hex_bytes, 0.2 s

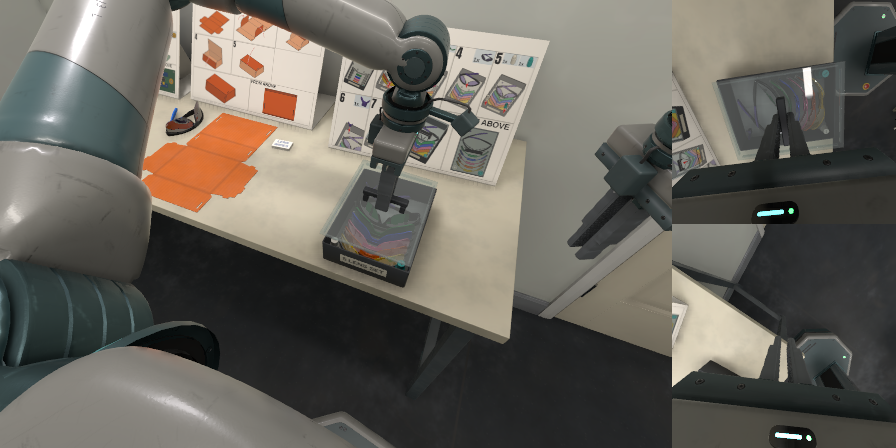R 366 385 275, 0 100 0, 7 0 -100, 12. L 89 429 411, -5 100 -1, -39 -2 -92, 14. Base. Camera 523, 0 77 64, 100 0 0

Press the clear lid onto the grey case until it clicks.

800800800800800800E8C8007F5838800800800FFF800800800
